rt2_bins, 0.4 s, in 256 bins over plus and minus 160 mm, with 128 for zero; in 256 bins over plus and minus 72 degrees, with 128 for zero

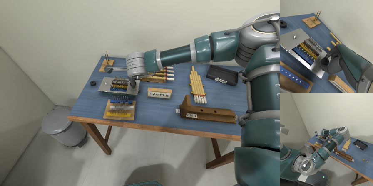R 570 -42 60, 1 0 -100, 100 -7 1, 13, tips 15 26 124, 15 65 125, 7 43 65, -10 41 58, -21 40 53. Base. Head -8 50. Camera 130 -13 513, 63 -9 -77, -14 -99 0

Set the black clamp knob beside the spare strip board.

0 128 128 130 128 128 128 254 128 128 128 128 128 128 128 129 127 128 129 127 128 129 127 128 128 128 128 128
